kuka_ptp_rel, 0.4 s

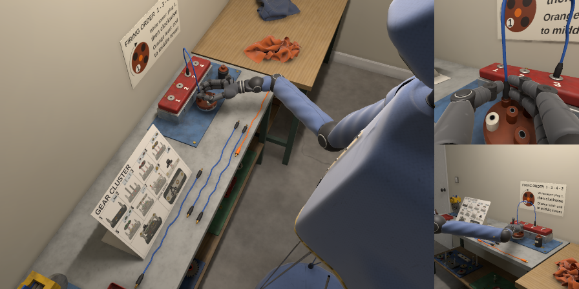R joints 23 8 18 60 -67 -7 86, 949 -206 892, 66 73 -17, 74 -67 -3, 7, tips 0 -17 176, 15 11 177, -15 15 178. Torso joints 922. Base. Camera 2 592 2148, 43 -41 -80, -69 -72 -1

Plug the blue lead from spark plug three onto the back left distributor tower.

PTP_REL {A1 0.47, A2 0.30, A3 -0.41, A4 -2.60, A5 0.41, A6 1.07, A7 -1.73}
GRIP(0.0)
